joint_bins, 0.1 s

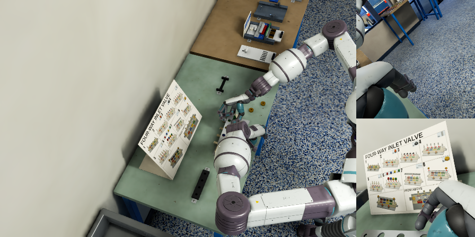R joints 101 65 -107 115 53 -8 89, 657 -120 114, -4 80 -59, 100 7 2, 11, tips 25 35 134, 26 77 136, 9 56 79. L joints 119 38 -111 119 117 -44 -48, 492 -31 133, 0 -1 -100, 38 92 0, 119, tips 22 14 152, 34 -130 154, 9 -130 155. Torso joints 504. Base. Camera 334 975 1772, 28 -50 -82, -91 -40 -7

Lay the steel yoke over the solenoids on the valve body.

123 128 133 129 124 125 131 0 128 128 128 128 128 128 128 128 128 128 128 128 128 128 128 128 255 128 128 128 128 128 128 128 128 128 128 128 128 128
